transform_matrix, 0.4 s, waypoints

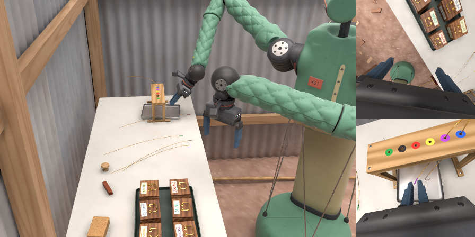R 356 -705 870, 44 -43 -79, -70 -72 0, 12. L 782 -114 1092, 0 0 -100, 0 -100 0, 110. Camera 1665 441 1740, -67 -56 -49, -65 76 0
right matrix: 0.568 -0.696 0.439 0.356 -0.551 -0.718 -0.426 -0.705 0.612 0.000 -0.791 0.870; gripper: 0.012
left matrix: 1.000 0.000 -0.002 0.782 0.000 -1.000 0.002 -0.114 -0.002 -0.002 -1.000 1.092; gripper: 0.110

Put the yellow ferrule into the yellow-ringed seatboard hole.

right matrix: 0.711 -0.660 0.243 0.462 -0.624 -0.751 -0.214 -0.577 0.324 0.001 -0.946 0.881
left matrix: 1.000 0.000 -0.001 0.782 0.000 -1.000 0.001 -0.115 -0.001 -0.001 -1.000 1.092
